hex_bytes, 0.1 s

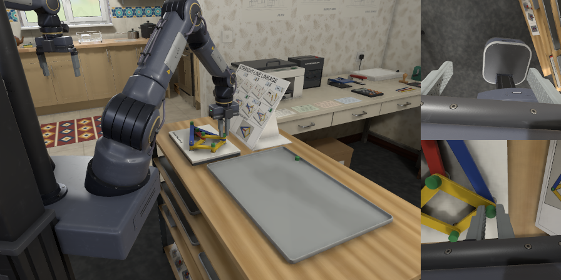R 45 466 1057, 0 100 0, 91 0 41, 15. L -534 209 1032, 0 100 0, 99 0 -14, 110. Base. Camera 536, -1 42 91, 100 2 0

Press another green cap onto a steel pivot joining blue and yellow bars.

804804805800800800BB5800800800800800800000800800800
